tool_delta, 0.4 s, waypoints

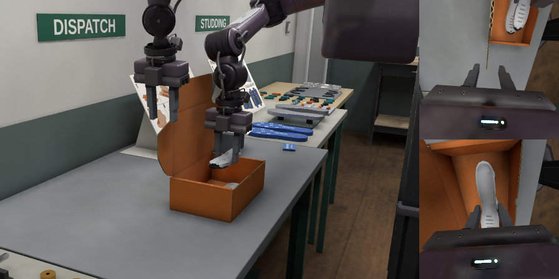R 58 361 1147, 0 100 0, 91 0 -41, 35. L -93 230 1025, 5 99 10, 91 0 -40, 40. Base. Camera 477, 1 27 96, 100 -4 0

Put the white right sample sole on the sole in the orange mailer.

R493500575500500499496 L501500500 B500500500
